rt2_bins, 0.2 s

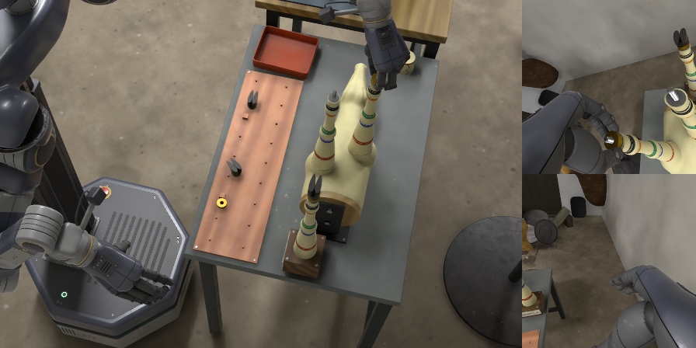R 351 -337 442, 25 43 -87, 87 -50 0, 96, tips 15 -12 123, 21 106 124, 4 106 125, -13 107 122, -28 104 102. L 705 181 476, 4 8 -100, -60 80 4, 17, tips 15 -29 124, 24 -62 125, 6 -62 125, -10 -43 56, -22 -42 50. Base. Camera 685 -826 1847, -11 46 -88, 97 25 1

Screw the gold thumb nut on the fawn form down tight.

0 128 128 128 128 128 128 0 128 128 128 128 128 128 128 128 128 128 128 128 128 128 128 128 127 128 129 127 127 250 128 129 129 128 128 128 128 128 128 128 128 128 128 128 128 128 128 128
